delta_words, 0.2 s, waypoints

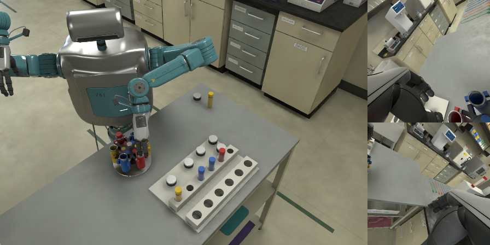R -629 694 911, 0 100 0, 11 0 -99, 96, tips 15 -12 123, 21 106 124, 4 106 125. L -149 847 726, -1 100 0, -20 -1 98, 34, tips 15 -22 124, 21 -71 126, 4 -72 125. Base. Camera 1016, 0 70 71, 100 -1 0

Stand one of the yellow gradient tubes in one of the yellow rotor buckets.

R right 1 ccw 1t500500500i500500500 L right 70 down 20 near 70 tipaway 0 open 1t500500500i500499500m500500500 B500500500
